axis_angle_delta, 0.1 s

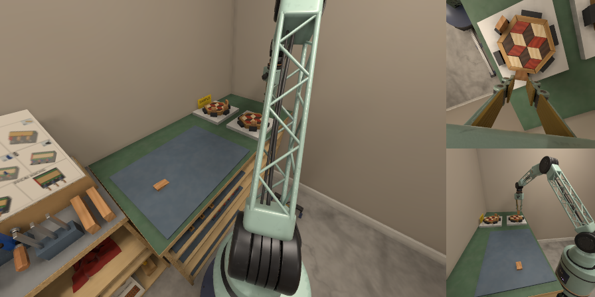R 392 -830 142, -2 -3 -100, 87 -50 0, 34. Base. Head -52 41. Camera 32 143 601, 47 -59 -66, -79 -62 0

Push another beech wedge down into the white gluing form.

position: -0.2 -0.7 -0.4; rotation: -0.90 0.15 -0.41 0.8; gripper: 2.5
base: 0.0 0.0 0.0
